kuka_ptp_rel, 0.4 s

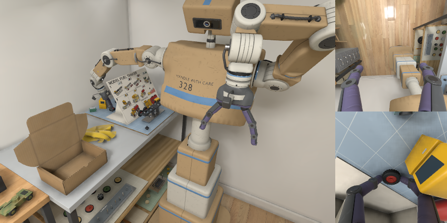R joints -9 87 -88 46 -11 54 -144, -81 -713 26, -25 24 -94, -70 -71 1, 39, tips 0 -27 146, 0 28 146. L joints 135 20 -108 98 -84 41 -106, 364 187 377, 0 0 -100, 0 -100 0, 126, tips 0 75 146, 0 -74 147. Torso joints 607. Base. Camera 874 263 690, -78 -42 -46, -49 87 3

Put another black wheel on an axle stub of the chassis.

R: PTP_REL {A1 -0.58, A2 5.01, A3 0.12, A4 6.27, A5 1.11, A6 -1.18, A7 1.06}
R: GRIP(23.9)
R: SET_thumb({thumb_x 0.0, thumb_y 3.2, thumb_z -0.4})
R: SET_index({index_x 0.0, index_y -5.5, index_z -1.5})
L: PTP_REL {A1 -0.01, A2 0.06, A3 -0.03, A4 0.01, A5 0.01, A6 -0.02, A7 -0.05}
